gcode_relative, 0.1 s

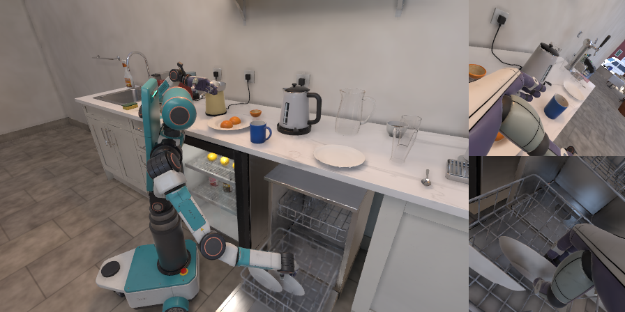R 563 -293 172, -13 -2 -99, 62 78 -10, 20, tips 15 30 121, 20 65 123, 4 65 123, -12 66 119, -27 72 108. L 281 251 953, 20 -92 -33, -98 -22 3, 93, tips 15 10 122, 21 -103 119, 4 -105 123, -13 -106 119, -28 -102 98. Camera 286 -1034 1232, 9 88 -47, 99 -12 -5

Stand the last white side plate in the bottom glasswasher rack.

T1 G91 G1 X-0.4 Y-0.8 Z0.6 A0.0 B0.0 C0.0 S19.2
